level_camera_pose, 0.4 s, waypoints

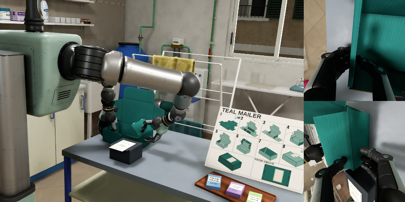R 0 556 1472, -62 66 42, 58 75 -31, 33, tips 0 -27 145, 23 22 147, 0 23 147, -23 23 147. L -215 603 1586, -1 99 16, 88 9 -46, 3, tips 0 10 142, 23 -11 146, 0 -11 145, -23 -12 145. Base. Camera 639, 1 25 97, 100 -5 0
R500639618438566542558575469033t500500500i500500500m500500500r500500500 L446651646499599516588509454003t500500500i500500500m500500500r500500500 B500500500

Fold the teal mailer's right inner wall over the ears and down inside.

R497645619458585533575553460030t500503500i500499500 L447652646499599515588508454000t500483492i500513494m500514493r500511495
